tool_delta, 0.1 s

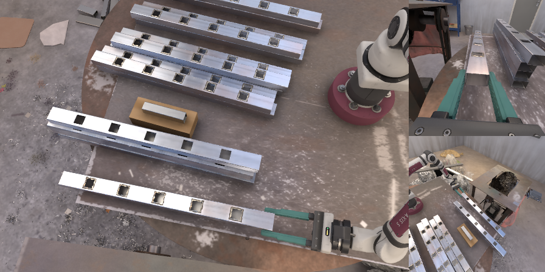R 123 750 104, -94 26 22, 23 0 97, 40. Camera 815, -3 92 40, 100 3 0

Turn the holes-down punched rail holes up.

R469500509499487500460
